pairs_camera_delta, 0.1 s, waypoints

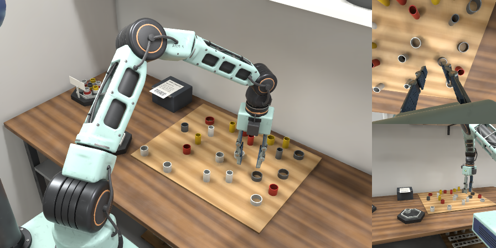R 194 106 1239, -2 80 60, 97 17 -20, 46. Base. Camera 907, 1 -80 -60

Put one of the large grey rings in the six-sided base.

position x=+17 y=+15 z=+2 rotation rx=+0.2 ry=+2.8 rz=+1.5 | base forward=+0 left=+0 turn_left=+0.0
